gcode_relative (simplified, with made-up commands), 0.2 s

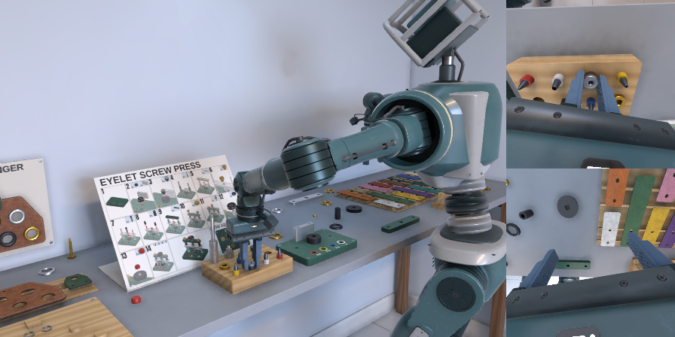R 351 -339 193, -1 -1 -100, 0 -100 1, 110. L 377 383 51, 1 0 -100, 50 86 0, 21. Base. Camera -272 1241 540, 58 -78 -22, -81 -59 -3

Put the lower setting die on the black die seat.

T2 G91 G1 X0.1 Y0.0 Z4.9 A0.0 B0.0 C0.0 S0.3
